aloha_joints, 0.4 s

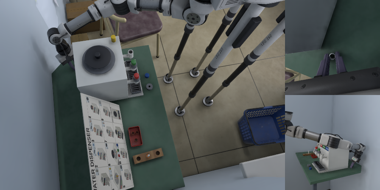R joints 41 77 -96 52 -77 83 73, 842 -92 17, -16 31 -94, 90 44 -1, 17. Torso joints 675. Base. Camera 704 558 1121, -15 -32 -94, -95 30 5
[0.712, 1.338, -1.667, 0.901, -1.349, 1.455, 1.272, 0.15, 0.675, 0.000, 0.000, 0.000]

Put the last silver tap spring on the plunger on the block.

[0.729, 1.362, -1.660, 0.936, -1.340, 1.472, 1.293, 0.08, 0.675, 0.000, 0.000, 0.000]
